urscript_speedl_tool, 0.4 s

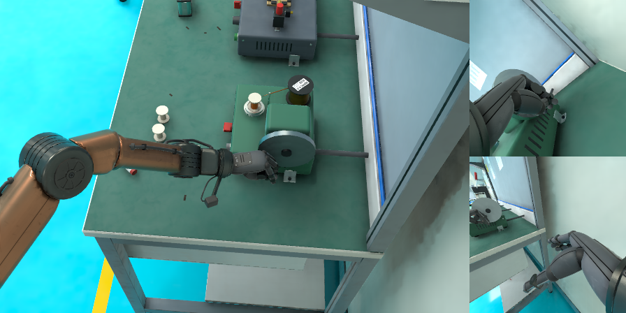R 151 985 183, -35 57 74, 89 -5 46, 81, tips 13 -10 103, 18 89 104, 3 90 105, -11 90 102. L 98 999 593, 59 81 2, -80 59 -15, 0, tips 11 -46 99, 18 -37 104, 3 -39 105, -10 -38 99. Camera 1076, 1 84 55, 100 -1 0

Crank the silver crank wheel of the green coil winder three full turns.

speedl(in_tool([0.000, 0.000, 0.000, 0.00, 0.00, 0.00]), a=5) # right
rq_move(0) # right
set_thumb([0.000, 0.000, 0.000]) # right
set_index([0.000, 0.000, 0.000]) # right
set_middle([0.000, 0.000, 0.000]) # right
set_ring([0.000, 0.000, 0.000]) # right
speedl(in_tool([0.017, -0.039, 0.129, 0.00, 0.00, 0.00]), a=5) # left
rq_move(254) # left
set_thumb([0.000, -0.001, 0.001]) # left
set_index([-0.001, 0.001, -0.001]) # left
set_middle([0.000, 0.001, 0.002]) # left
set_ring([0.000, 0.000, 0.002]) # left
